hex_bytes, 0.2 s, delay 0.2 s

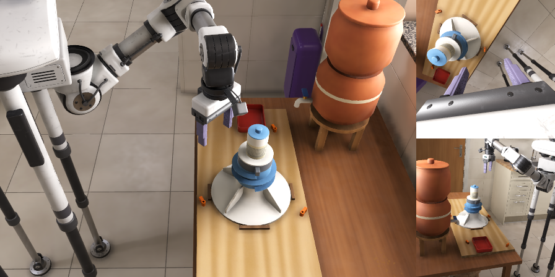R 21 691 701, -1 100 0, -69 -1 -72, 76. Camera 1078, 0 72 70, 100 -1 0

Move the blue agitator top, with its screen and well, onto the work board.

8527518187976AE3B64F2
